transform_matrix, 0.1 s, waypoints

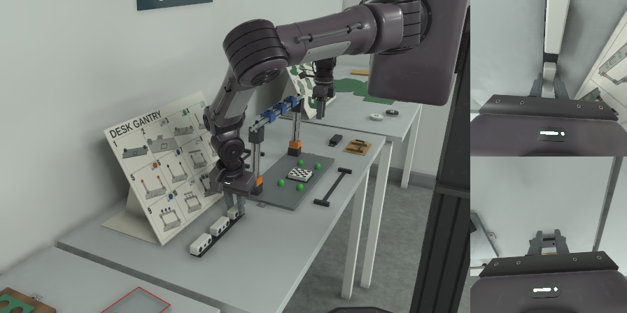R 399 -474 872, 0 0 -100, 0 -100 0, 24. L 401 227 805, 0 -26 -96, 100 0 0, 21. Base. Camera -75 1174 1399, 42 -82 -39, -89 -46 2
right matrix: 1.000 0.004 -0.001 0.399 0.004 -1.000 0.000 -0.474 -0.001 0.000 -1.000 0.872; gripper: 0.024
left matrix: -0.002 1.000 0.005 0.401 0.964 0.003 -0.264 0.227 -0.264 0.004 -0.964 0.805; gripper: 0.021
base: 0.000 0.000 0.000

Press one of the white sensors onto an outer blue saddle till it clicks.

right matrix: 1.000 0.002 0.002 0.399 0.002 -1.000 -0.002 -0.473 0.002 0.002 -1.000 0.872
left matrix: 0.007 1.000 -0.002 0.401 0.966 -0.007 -0.258 0.227 -0.258 0.000 -0.966 0.805; gripper: 0.000
